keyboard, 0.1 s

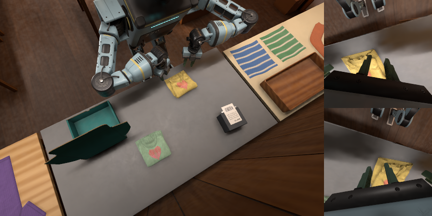R 35 880 528, 16 99 0, 51 -9 85, 36. L 192 881 620, -7 99 -13, 100 7 1, 36. Base. Camera 956, 2 94 34, 100 -2 0

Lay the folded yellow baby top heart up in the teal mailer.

R> s1 i1 e2 L> d1 i1 q2 j1
